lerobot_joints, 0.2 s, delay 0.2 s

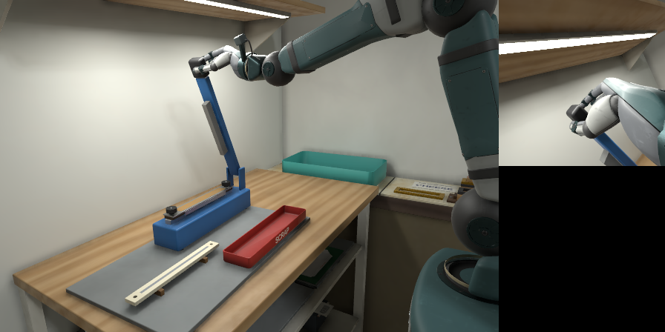R joints 11 8 102 -24 62, 718 -92 449, 91 36 -22, 42 -80 42, 15, tips 13 26 124, 16 66 125, 6 45 63. Torso joints 486. Base. Camera 100 649 435, 52 -81 -26, -85 -53 -4
{"j1.pos": 11.2, "j2.pos": 8.0, "j3.pos": 101.9, "j4.pos": -24.2, "j5.pos": 62.1, "grip.pos": 15, "thumb_x.pos": 13.4, "thumb_y.pos": 26.1, "thumb_z.pos": 123.6, "index_x.pos": 15.8, "index_y.pos": 66.4, "index_z.pos": 124.6, "middle_x.pos": 6.4, "middle_y.pos": 45.2, "middle_z.pos": 62.5, "t1.pos": 486.2, "forward.pos": 0.0, "left.pos": 0.0, "turn_left.pos": 0.0}

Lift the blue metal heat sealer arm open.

{"j1.pos": 19.5, "j2.pos": 11.0, "j3.pos": 94.9, "j4.pos": -20.2, "j5.pos": 78.5, "grip.pos": 0, "thumb_x.pos": 17.1, "thumb_y.pos": 40.4, "thumb_z.pos": 119.7, "index_x.pos": 17.3, "index_y.pos": 55.0, "index_z.pos": 121.6, "middle_x.pos": 6.4, "middle_y.pos": 45.2, "middle_z.pos": 62.4, "t1.pos": 486.4, "forward.pos": 0.0, "left.pos": 0.0, "turn_left.pos": 0.0}
